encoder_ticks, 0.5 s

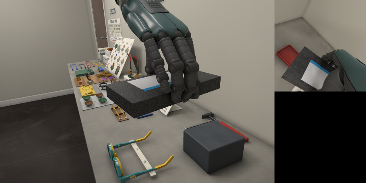R joints 30 100 -52 94 59 -75 105, 348 -656 281, -1 0 -100, -11 -99 0, 85, tips 15 -1 125, 21 100 126, 4 98 125, -12 99 122, -27 96 106. Torso joints 852. Base. Camera 130 -868 382, 55 76 -35, 79 -61 -7
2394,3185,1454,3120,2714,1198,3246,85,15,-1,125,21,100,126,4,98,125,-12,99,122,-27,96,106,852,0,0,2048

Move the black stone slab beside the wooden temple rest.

2351,3195,1392,3335,2574,1284,3319,70,17,49,116,21,79,129,4,82,124,-12,88,123,-27,95,106,852,0,0,2048
